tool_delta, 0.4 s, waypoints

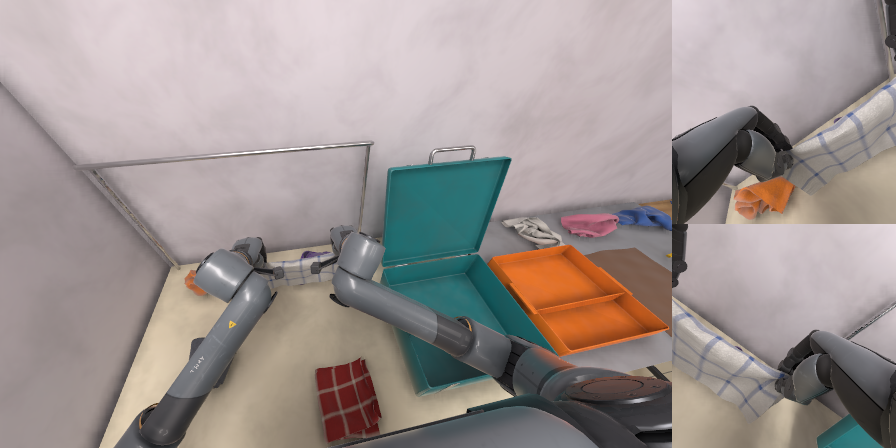R 8 507 389, -3 98 18, -17 -18 97, 0, tips 17 41 122, 24 55 124, 6 54 124, -13 50 120. L -205 509 353, -3 98 18, 18 18 -97, 0, tips 17 -41 122, 24 -56 124, 6 -56 124, -13 -50 121. Base. Head -10 45. Camera 682, 0 71 71, 100 0 0

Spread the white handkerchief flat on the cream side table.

R500498503501501500500t502509497i500493498m500498499r500500500 L499502503500500500500t501493498i500506498m500502499r500499500 B500500500
